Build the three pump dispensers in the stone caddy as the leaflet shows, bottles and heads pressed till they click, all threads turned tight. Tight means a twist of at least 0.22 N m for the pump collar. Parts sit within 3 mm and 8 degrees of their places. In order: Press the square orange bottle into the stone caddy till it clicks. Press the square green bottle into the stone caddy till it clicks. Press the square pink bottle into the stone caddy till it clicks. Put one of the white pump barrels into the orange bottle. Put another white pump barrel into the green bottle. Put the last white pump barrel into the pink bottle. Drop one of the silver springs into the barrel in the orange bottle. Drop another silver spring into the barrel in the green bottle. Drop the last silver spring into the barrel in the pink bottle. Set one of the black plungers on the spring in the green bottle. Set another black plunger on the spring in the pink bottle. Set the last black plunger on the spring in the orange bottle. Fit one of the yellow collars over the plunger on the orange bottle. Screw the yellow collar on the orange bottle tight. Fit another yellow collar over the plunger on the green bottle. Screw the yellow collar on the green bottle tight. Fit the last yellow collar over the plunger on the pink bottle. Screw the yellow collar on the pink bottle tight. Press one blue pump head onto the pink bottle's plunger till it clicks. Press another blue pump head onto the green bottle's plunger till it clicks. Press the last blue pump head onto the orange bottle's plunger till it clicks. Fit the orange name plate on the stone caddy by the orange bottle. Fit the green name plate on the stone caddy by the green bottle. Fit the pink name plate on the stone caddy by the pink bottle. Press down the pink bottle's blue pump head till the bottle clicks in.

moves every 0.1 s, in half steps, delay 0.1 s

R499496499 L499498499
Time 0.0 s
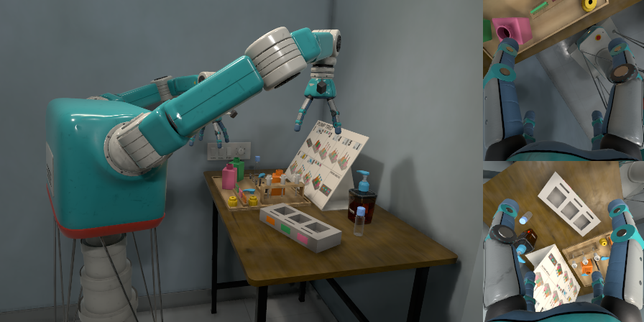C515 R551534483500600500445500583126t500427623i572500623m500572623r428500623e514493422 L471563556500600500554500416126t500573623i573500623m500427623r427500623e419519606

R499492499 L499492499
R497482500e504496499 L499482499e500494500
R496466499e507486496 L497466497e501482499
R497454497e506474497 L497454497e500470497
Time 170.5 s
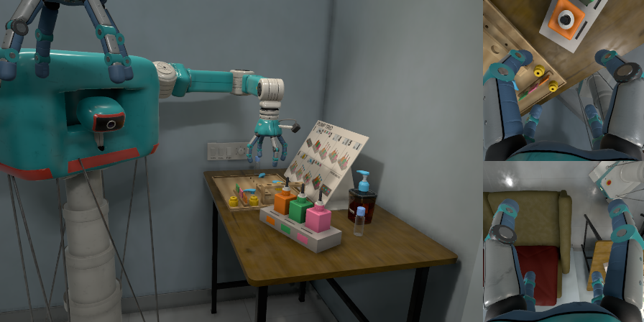C515 R451501354500600500553500585126t500427623i572500623m500572623r428500623e382469359 L516570516500600500544500410093t500555624i552500624m500449623r449500623e496509586

L434562556500444500500t500494500i489500500m500511500r512500500
L435560554500446500500t500493500i489500500m500512500r512500500
L435560554501446499500t500492500i489500500m500512500r512500500
L438562551501446499500t500491500i488500500m500512500r512500500
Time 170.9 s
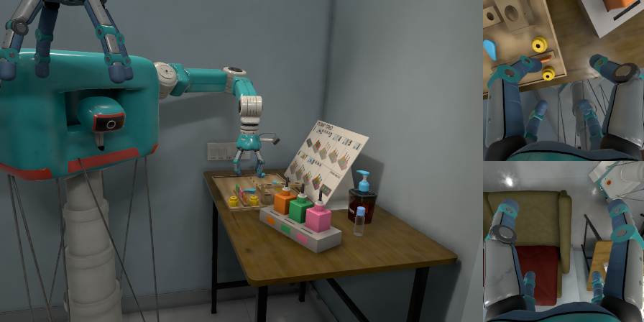C515 R451501354500600500553500585126t500427623i572500623m500572623r428500623e382469359 L502584528500600500577500436072t500547624i540500624m500462623r462500623e488508596

L447564546500448500500t500491500i487500500m500511500r511500500
L461560534500460500500t500489500i494500500m500506500r506500500
L478546520500476500500t500488500i494500500m500504500r504500500
L489530509500488500500t500498499i496500499m500503499r503500499
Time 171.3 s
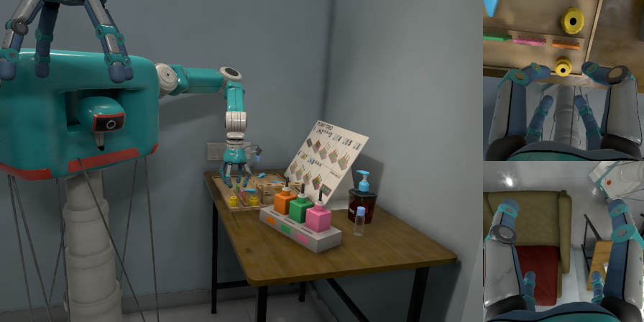C515 R451501354500600500553500585126t500427623i572500623m500572623r428500623e382469359 L493597536500600500592500462050t500534624i530500624m500471623r472500623e484511600

Lt500495498i490500497m500509497r509500497
Lt500498499i498500499m500501499r501500499
Lt500493499i495500499m500505499r504500499
Lt500492499i492500498m500507498r507500498
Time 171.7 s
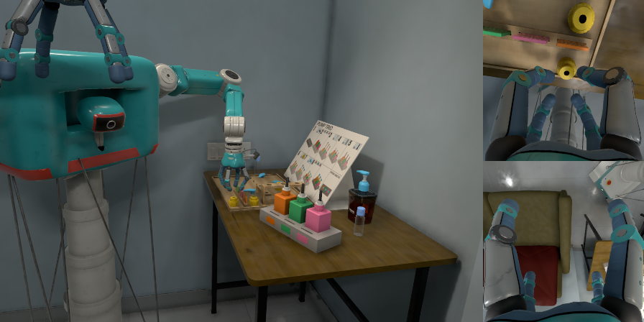C515 R451501354500600500553500585126t500427623i572500623m500572623r428500623e382469359 L493598536500600500593500463040t500530622i524500622m500476622r476500622e483512600

L501506499t500491497i489500496m500511496r511500496e506502494
L504524496t500501501i504500501m500496501r496500501
L504538496t500503502i509500503m500491503r491500503
L501544499i510500503
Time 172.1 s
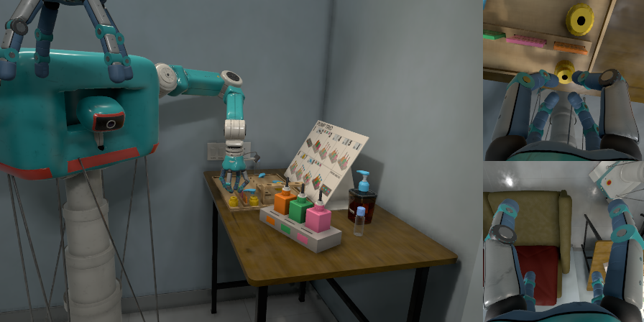C515 R451501354500600500553500585126t500427623i572500623m500572623r428500623e382469359 L493603535500600500593500463035t500526622i522500622m500478622r478500622e485515599

L500540500
L500532500
L500518500
L499506501
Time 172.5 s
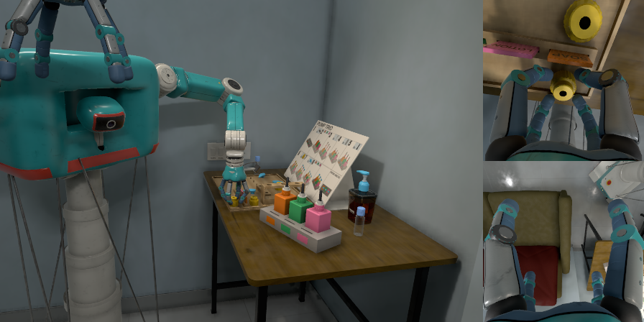C515 R451501354500600500553500585126t500427623i572500623m500572623r428500623e382469359 L494611535500600500593500463040t500527623i527500623m500473623r473500623e485521598

hold
hold
Lt500495500i495500500m500505500r505500500
hold
Lt500495500m500505500
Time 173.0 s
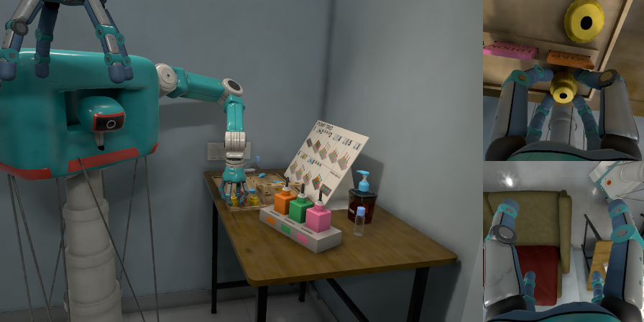C515 R451501354500600500553500585126t500427623i572500623m500572623r428500623e382469359 L494611535500600500593500463034t500523623i524500623m500476623r476500623e485521598

Lt500495500i495500500m500505500r505500500
Lt500495500i495500500m500505500r505500500
Lt500499499i499500499m500502499r501500499
Lt500491495i487500494m500514494r513500494
Lt500483490i476500486m500525486r524500486
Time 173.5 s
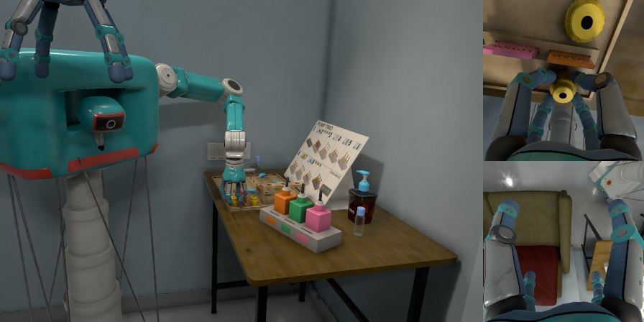C515 R451501354500600500553500585126t500427623i572500623m500572623r428500623e382469359 L494611535500600500593500463030t500521624i522500623m500478624r478500623e485521598

Lt500477487i470500481m500531480r531500481
Lt500479488m500530481r530500482
Lr529500482
hold
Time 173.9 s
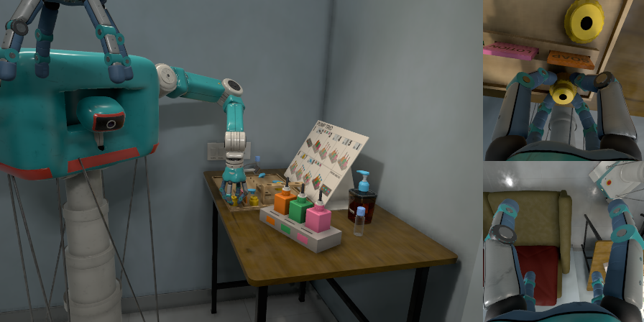C515 R451501354500600500553500585126t500427623i572500623m500572623r428500623e382469359 L494611535500600500593500463026t500519622i520500622m500479622r480500622e485521598

hold
L500478500500494500500
L500456500500486500500
L501434499500466500500
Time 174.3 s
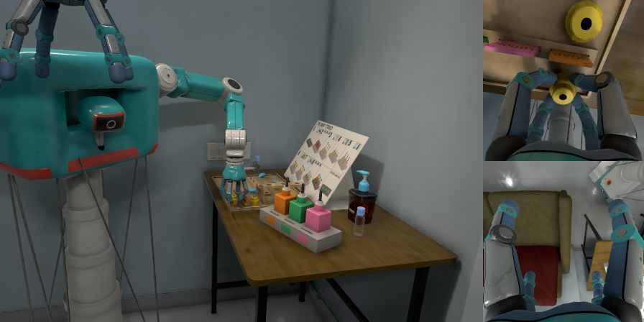C515 R451501354500600500553500585126t500427623i572500623m500572623r428500623e382469359 L494607535500600500595500468026t500519622i520500622m500479622r480500622e485518599

L507420493500444500500
L524416481500434500500
L541420470500430500500
L555426461500426500500
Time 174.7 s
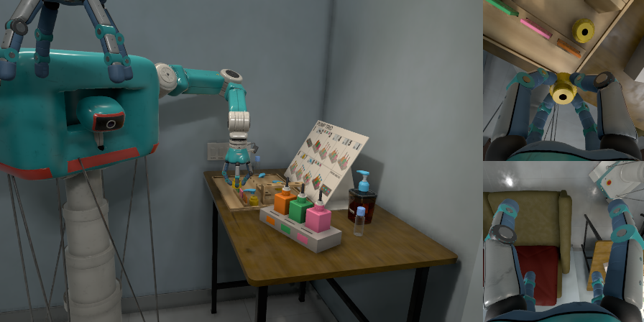C515 R451501354500600500553500585126t500427623i572500623m500572623r428500623e382469359 L499589531500600500599500515026t500519622i520500622m500479622r480500622e486511598

L560432456500428500500
L562436454500428500500
L562438454499428499500e534504457
L563438456499428499500e534502454
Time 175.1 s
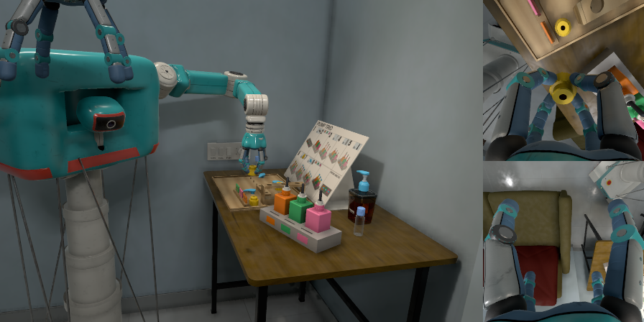C515 R451501354500600500553500585126t500427623i572500623m500572623r428500623e382469359 L513576521500600500576500565026t500519622i520500622m500479622r480500622e492512590

L565438454500428500500e535500450
L563438456500428500500e533504446
L563440456500428500500e533500440
L560456456500432500500e529502442
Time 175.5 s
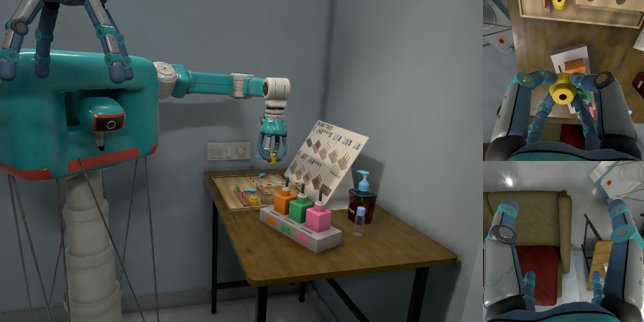C515 R451501354500600500552500585126t500427623i572500623m500572623r428500623e382469359 L528563511499600500530500595026t500519622i520500622m500479622r480500622e500512578

L556476460501440499500
L537502474500460497500
L514522491499480499500
L501518501500492500500
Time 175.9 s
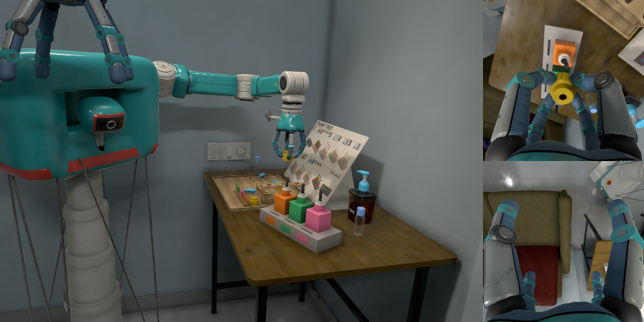C515 R451501354500600500553500585126t500427623i572500623m500572623r428500623e382469359 L536563505500600500498500600026t500519622i520500622m500479622r480500622e504514570

hold
L497498500
hold
L499498501
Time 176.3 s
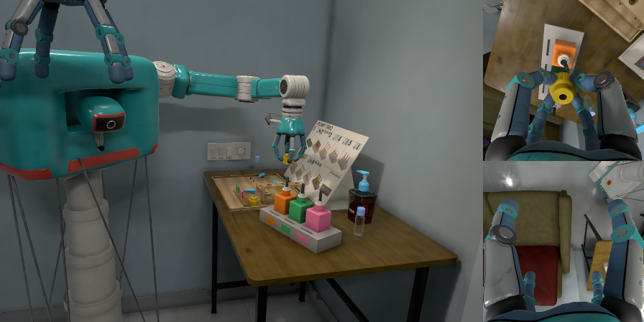C515 R451501354500600500553500585126t500427623i572500623m500572623r428500623e382469359 L536563505500600500498500600026t500519622i520500622m500479622r480500622e504514570

L501500504499500501500
L504502507
L503502506499500501500
L500506503
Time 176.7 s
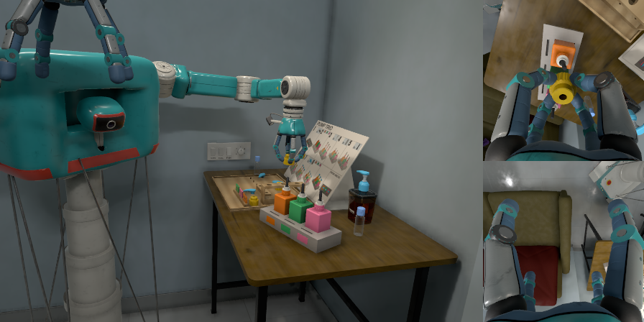C515 R451501354500600500553500585126t500427623i572500623m500572623r428500623e382469359 L537564506499600499498500600026t500519622i520500622m500479622r480500622e503515570

L499518501
L499532501
L500538500
L500540500
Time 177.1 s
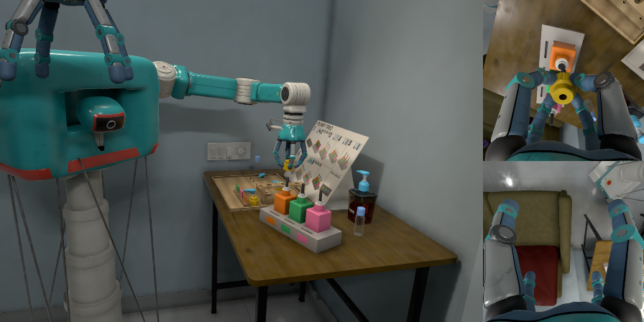C515 R451501354500600500553500585126t500427623i572500623m500572623r428500623e382469359 L537571506498600499498501600026t500519622i520500622m500479622r480500622e503518570

L499540501
L497540500
L499536501
L499528501
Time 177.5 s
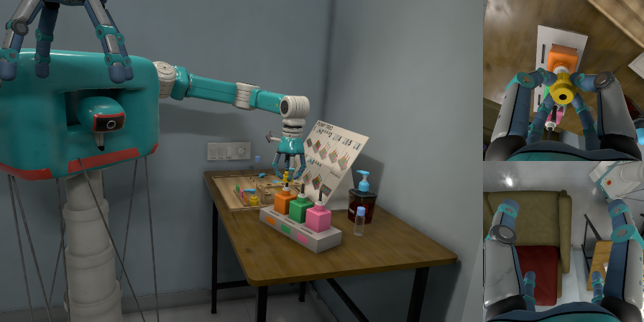C515 R451501354500600500553500585126t500427623i572500623m500572623r428500623e382469359 L537580506498600499498501600026t500519622i520500622m500479622r480500622e502522570

L497516500
L497508497
L497502497
L496502499
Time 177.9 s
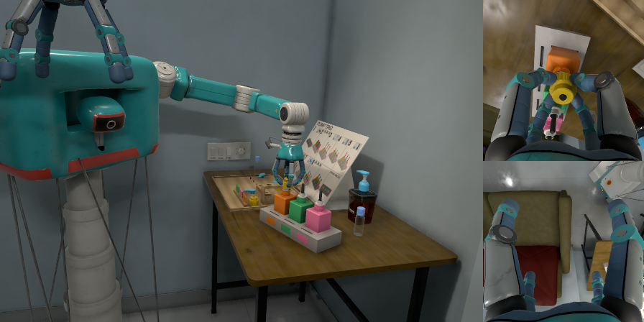C515 R451501354500600500553500585126t500427623i572500623m500572623r428500623e382469359 L537583505498600499498501600026t500519622i520500622m500479622r480500622e502523569

hold
L497500500
hold
hold
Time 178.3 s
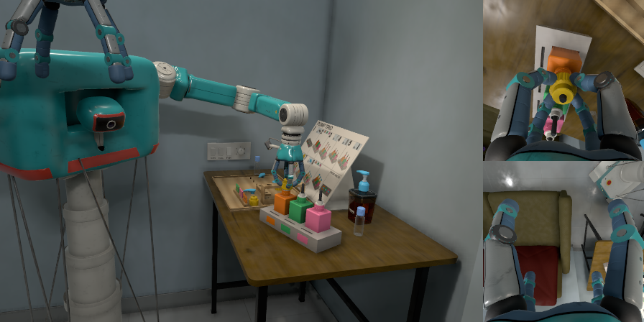C515 R451501354500600500553500585126t500427623i572500623m500572623r428500623e382469359 L536584505498600499498501600026t500519622i520500622m500479622r480500622e502524569

hold
L497498500
L497500500
L497502500
L499502501
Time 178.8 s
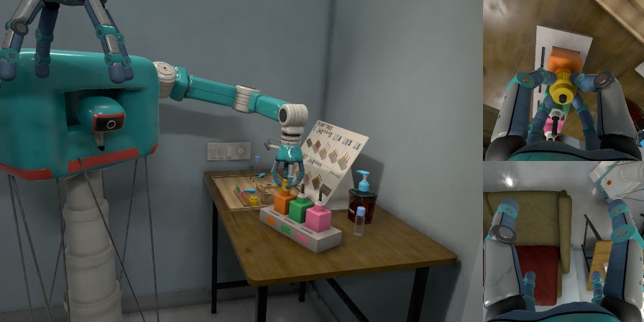C515 R451501354500600500553500585126t500427623i572500623m500572623r428500623e382469359 L536584505498600499498501600026t500519622i520500622m500479622r480500622e502524569

L499502501
L499504501
L499506501
L499506501
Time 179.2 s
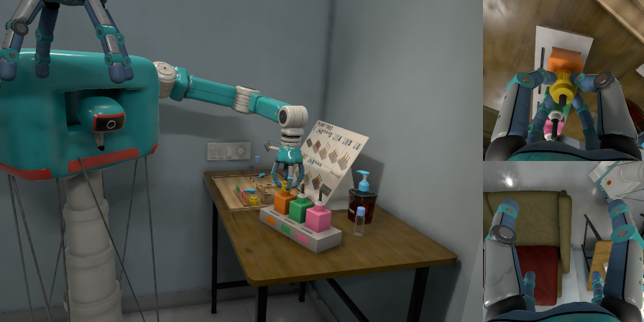C515 R451501354500600500553500585126t500427623i572500623m500572623r428500623e382469359 L536586505498600499498501600026t500519622i520500622m500480622r480500622e502525569

hold
hold
L500508500500502500500t500477486i468500479m500533478r532500479
L500514500500514500500t500475485i466500477m500535476r534500477
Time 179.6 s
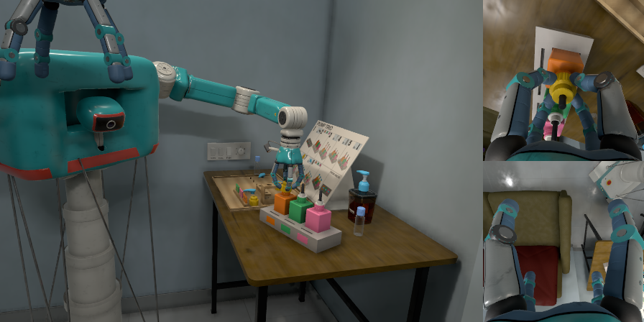C515 R451501354500600500553500585126t500427623i572500623m500572623r428500623e382469359 L536586505499600499498501600026t500519622i520500622m500480622r480500622e502525569

L500514500500552500500i466500476m500535475r534500476
L500514500501592501500
L500514500501612501500
L500514500500616500500
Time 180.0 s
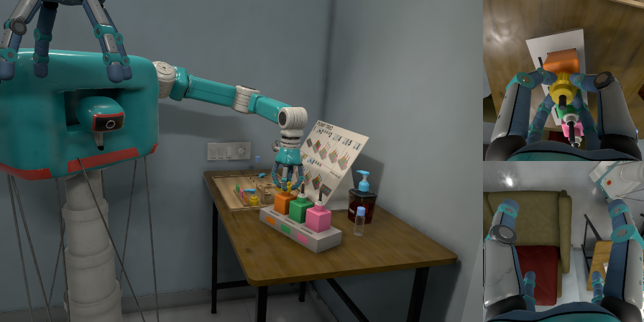C515 R450501354500600500553500585126t500427623i572500623m500572623r428500623e382469359 L536586505499600501554500584026t500519622i520500622m500480622r481500622e503524568

L499512501499616501500
L499512501500614503500
L500512500501614501500
L500512500500616500500
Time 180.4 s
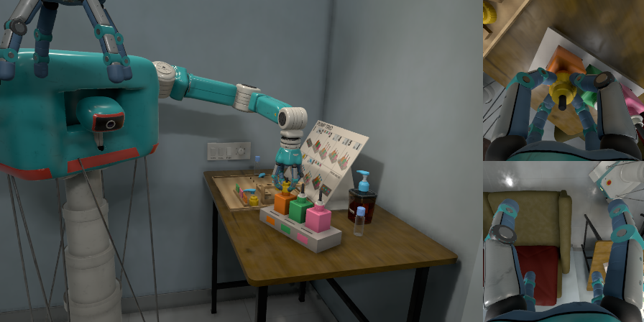C515 R450501354500600500553500585126t500427623i572500623m500572623r428500623e382469359 L536586505500600502599500514026t500519622i520500622m500480622r481500622e503522568

L500514503500616500500
L500514503500614500500
L500512503501616501500
L500512503501616501500
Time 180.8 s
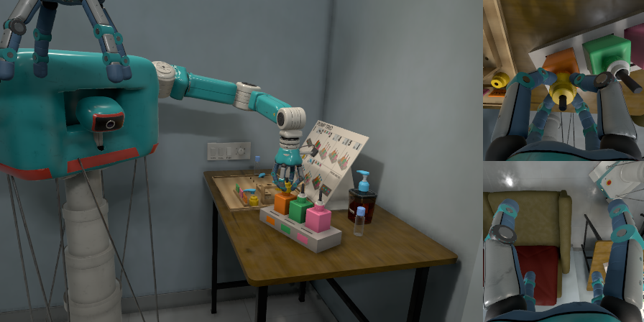C515 R450501354500600500553500585126t500427623i572500623m500572623r428500623e382469359 L536587505501600502575500434026t500519622i520500622m500480622r480500622e503521568

L501514501500616500500
L500514503500614500500
L500512503501614501500
L499514501501616501500
